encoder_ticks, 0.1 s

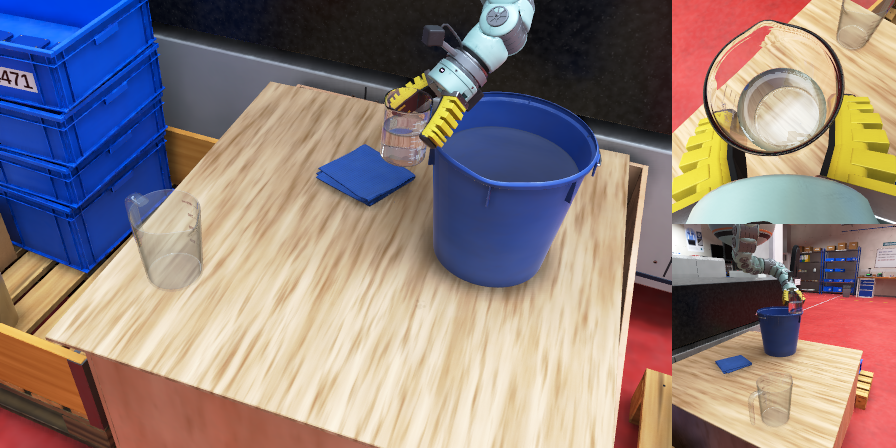R joints -109 0 -28 22 -105 -33 100, 218 216 895, 76 9 -64, 12 -99 1, 60. Torso joints 709. Camera 668 974 1444, -30 -70 -65, -93 38 2
808,2045,1731,2298,858,1671,3185,60,709

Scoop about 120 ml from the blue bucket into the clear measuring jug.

888,2034,1759,2315,911,1674,3164,51,709
